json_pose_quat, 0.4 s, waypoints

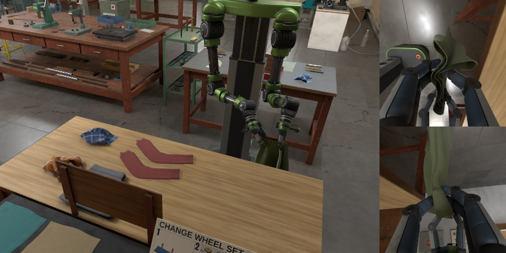R 437 255 858, 2 65 -76, -100 5 1, 0, tips 0 -9 146, 12 6 147, -12 7 148. L 441 339 874, 0 -1 -100, 100 -7 0, 0, tips 0 3 143, 12 -11 146, -12 -10 148. Base. Camera 1917 335 1832, -80 -30 -53, -37 93 3
{"right": {"position": [0.437, 0.255, 0.858], "rotation": [0.246, -0.647, 0.680, 0.242], "gripper": 0.000, "thumb": [0.000, -0.009, 0.146], "index": [0.012, 0.006, 0.147], "middle": [-0.012, 0.007, 0.148]}, "left": {"position": [0.441, 0.339, 0.874], "rotation": [0.002, 0.731, 0.683, -0.003], "gripper": 0.000, "thumb": [0.000, 0.003, 0.143], "index": [0.012, -0.011, 0.146], "middle": [-0.012, -0.010, 0.148]}, "base": [0.000, 0.000, 0.000]}

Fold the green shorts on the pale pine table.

{"right": {"position": [0.437, 0.252, 0.855], "rotation": [0.247, -0.646, 0.681, 0.242], "thumb": [0.000, 0.022, 0.127], "index": [0.012, -0.018, 0.133], "middle": [-0.012, -0.020, 0.133]}, "left": {"position": [0.442, 0.342, 0.873], "rotation": [0.000, 0.730, 0.683, -0.001], "thumb": [0.000, -0.022, 0.127], "index": [0.012, 0.013, 0.134], "middle": [-0.012, 0.016, 0.134]}}
